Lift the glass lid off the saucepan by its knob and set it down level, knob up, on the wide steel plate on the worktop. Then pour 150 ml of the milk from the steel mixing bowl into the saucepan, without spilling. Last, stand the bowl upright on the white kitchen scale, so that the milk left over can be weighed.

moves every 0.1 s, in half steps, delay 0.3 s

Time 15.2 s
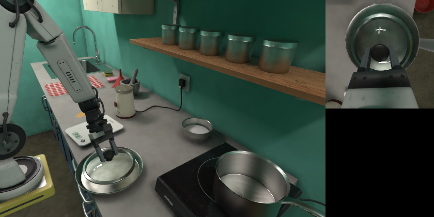C527 R456621382535587466430500429040

hold
hold
R500502500500500500524
hold
hold
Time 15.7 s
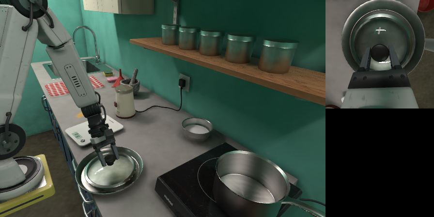C527 R457625382534587465429500429040

hold
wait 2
R498484501
R499466503
R504444509502498499500
R513430516502494499496
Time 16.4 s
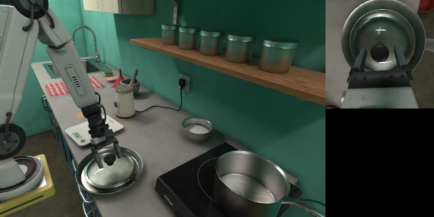C527 R457625382534587465429500429064

R539442527504488498500
R565466538504482498496
R586486547506478498500
R597496553506476498496
R602502553507474497500
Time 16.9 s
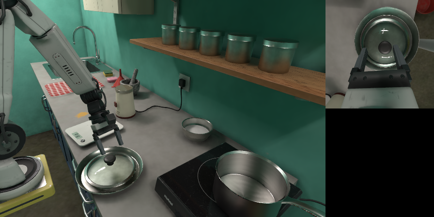C527 R460612386536588469433502426060

R602504553507474497495
R602504553507474497500
R602502553507474495496
R600502554507474495500
R600502554507474497496
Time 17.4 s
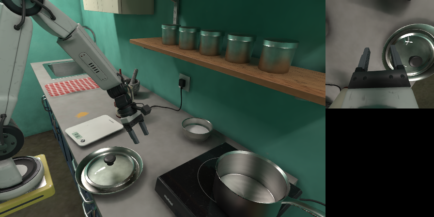C527 R485610399543588482450507414047

R600502554507474497500
R599502552507474497496
R592502551507474497500
R584502546507476497500
R565502536505482496500
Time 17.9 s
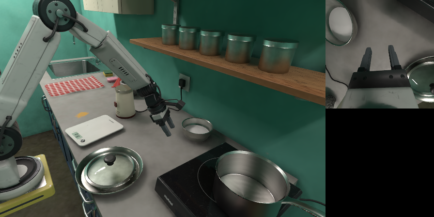C527 R512611414548588498472514405039

R545502525503488497500
R524500512502494499500
hold
hold
hold
